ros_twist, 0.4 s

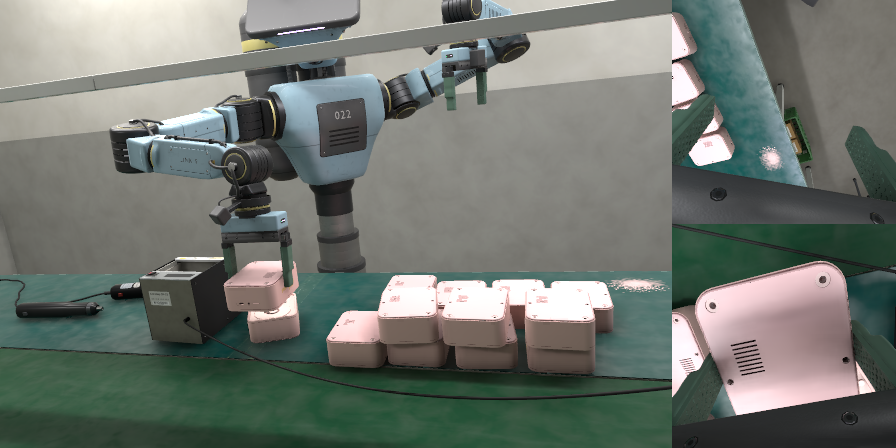R 457 -393 146, 8 -7 -99, -71 -71 -1, 98. L 354 198 395, 0 0 -100, -25 97 0, 110. Camera 1368 -677 475, -87 43 -25, 47 88 -11

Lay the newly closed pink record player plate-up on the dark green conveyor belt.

right_twist: {linear: {x: 0.043, y: -0.223, z: -0.001}, angular: {x: 0.00, y: 0.00, z: 0.00}}
right_gripper: {position: 0.088}
left_twist: {linear: {x: 0.000, y: 0.000, z: 0.000}, angular: {x: 0.00, y: 0.00, z: 0.00}}
left_gripper: {position: 0.110}
